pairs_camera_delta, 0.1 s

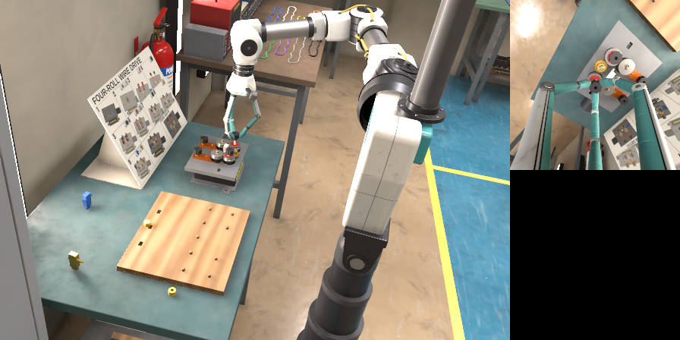R -59 -110 1517, -13 81 57, -99 -15 -1, 19, tips 0 -15 198, 15 8 200, -14 8 199. Camera 918, 12 -81 -57

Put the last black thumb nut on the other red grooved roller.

position x=+0 y=+3 z=+1 grip=-15 thumb thumb_x=+0 thumb_y=+10 thumb_z=-3 index index_x=-18 index_y=-9 index_z=-7 middle middle_x=+15 middle_y=-8 middle_z=-6
